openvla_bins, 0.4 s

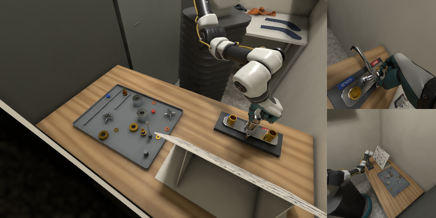R 361 33 570, 5 65 76, 99 5 -10, 15, tips 13 26 125, 17 68 125, 6 45 69, -10 42 62, -22 41 56. Base. Camera 589, -4 -65 -76

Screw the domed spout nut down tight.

128 128 128 128 128 128 60 126 112 131 126 143 131 128 128 128 128 128 128 128 128 128 128 128 128
